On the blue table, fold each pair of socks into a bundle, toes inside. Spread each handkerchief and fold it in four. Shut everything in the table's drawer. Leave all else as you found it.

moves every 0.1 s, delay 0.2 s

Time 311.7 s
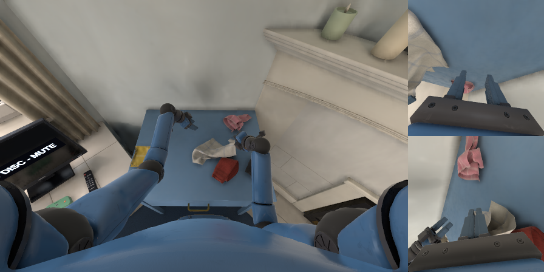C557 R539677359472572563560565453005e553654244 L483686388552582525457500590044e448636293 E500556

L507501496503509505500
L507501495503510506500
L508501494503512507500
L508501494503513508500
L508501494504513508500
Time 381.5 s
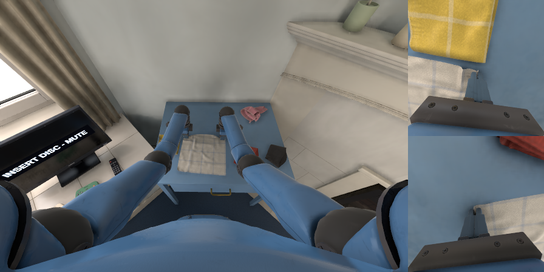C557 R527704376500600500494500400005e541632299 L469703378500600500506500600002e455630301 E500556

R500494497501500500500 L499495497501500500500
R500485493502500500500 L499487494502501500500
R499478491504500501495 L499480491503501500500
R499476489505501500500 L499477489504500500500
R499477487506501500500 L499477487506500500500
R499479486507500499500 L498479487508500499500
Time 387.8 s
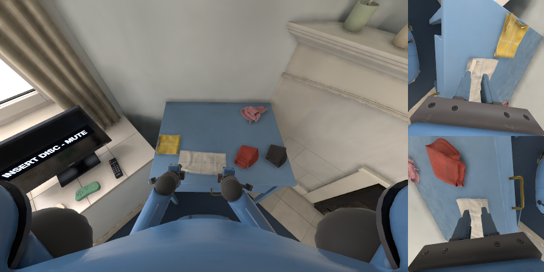C557 R526687313504582557492557418026e570649216 L466687317504583556499444583025e432649211 E500556

R515496512497505504504 L510499504493491494500
R516496511496506504500 L511499505493491494500
R517496512496506504500 L512499505492491494503
R517496513496506504500 L513499505491490493500
R518496513496507504500 L513499505491489493500
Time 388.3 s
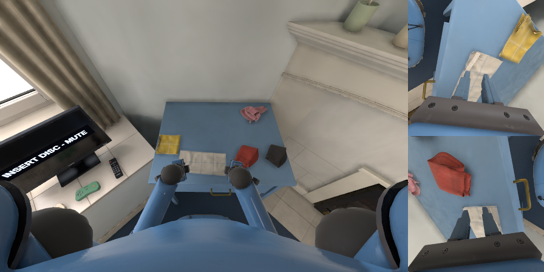C557 R534685320504586551479550416030e562651217 L472687320504589546479456587031e436652221 E500556

R518496514496507504500 L513499505492489493500
R518497514495507504504 L514499505492489492500
R518497514495507504500 L515499505491489492500
R518497514496507504505 L515499505491489493504
R517498514496507504500 L515499505491489493500
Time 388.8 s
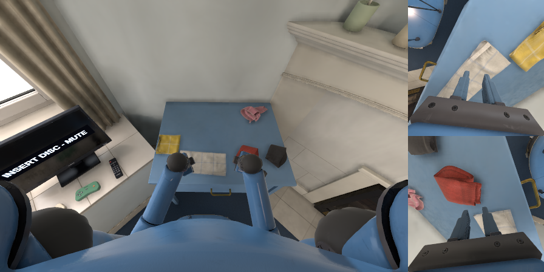C557 R544683327503590543465541416030e555653225 L479686322509594532456475586031e441654232 E500556

R516498514495507504500 L516499505491489493505
R515499514496507504500 L516499505492489493500
R514500514496507504500 L517499505493489494504
R514500514496508503500 L517500505495489497500
R514500515497510502503 L519501505496489500500
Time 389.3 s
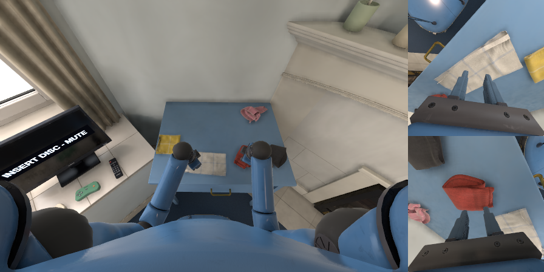C557 R553683335500594535451531419035e552654238 L488686325516597519436495577037e446654243 E500556

R513501516498510502500 L521502506496489502500
R513501517498509502504 L523503505497489502500
R513501518497509502500 L524503505497489502500
R513501518497510502500 L525504505497489501503
R512502518497510502500 L525504506497489501500
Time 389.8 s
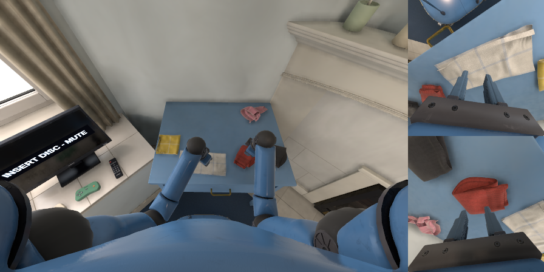C557 R560683344501596529436523427039e553654250 L499687328512598515421500562037e452653253 E500556

R511502518497510503500 L526504505496488501504
R511502518497510503503 L525505504496488502500
R511502518497510502500 L524505503497488502505
R510502518497511502500 L522505503497487501500
R509502517497512503500 L520505503496486501500
